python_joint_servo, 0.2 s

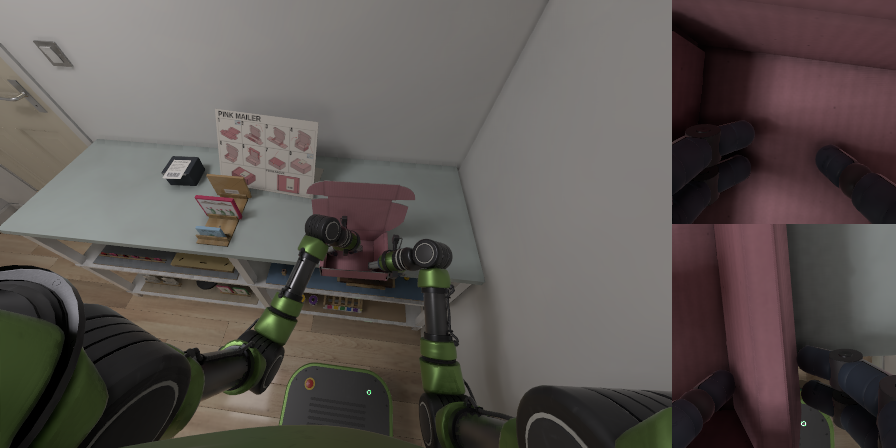R joints -5 -4 115 41 -94 96, 473 -113 829, 24 4 -97, 4 -100 -3, 37, tips 0 -38 146, 12 16 147, -12 17 147. L joints -19 6 103 29 -82 111, 533 35 822, 25 7 -96, 8 -100 -5, 37, tips 0 28 146, 12 -26 147, -12 -27 147. Torso joints 590. Base. Head 7 54. Camera 101 10 1586, 58 7 -81, 12 -99 0
right.servo_j([-0.079, -0.068, 2.003, 0.724, -1.635, 1.683])
right.gripper.move(0.037)
right.move_thumb(0.000, -0.038, 0.146)
right.move_index(0.012, 0.016, 0.147)
right.move_middle(-0.012, 0.017, 0.147)
left.servo_j([-0.324, 0.107, 1.799, 0.503, -1.426, 1.930])
left.gripper.move(0.037)
left.move_thumb(0.000, 0.028, 0.146)
left.move_index(0.012, -0.026, 0.147)
left.move_middle(-0.012, -0.027, 0.147)
torso.move(0.590)
base.move(0.000, 0.000, 0.000)
head.move(0.121, 0.948)

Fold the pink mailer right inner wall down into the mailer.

right.servo_j([-0.105, -0.067, 2.006, 0.668, -1.624, 1.701])
right.gripper.move(0.031)
right.move_thumb(0.000, -0.036, 0.146)
right.move_index(0.012, 0.010, 0.147)
right.move_middle(-0.012, 0.011, 0.147)
left.servo_j([-0.332, 0.107, 1.766, 0.485, -1.413, 1.925])
left.gripper.move(0.049)
left.move_thumb(0.000, 0.040, 0.148)
left.move_middle(-0.012, -0.025, 0.147)
torso.move(0.589)
head.move(0.118, 0.948)
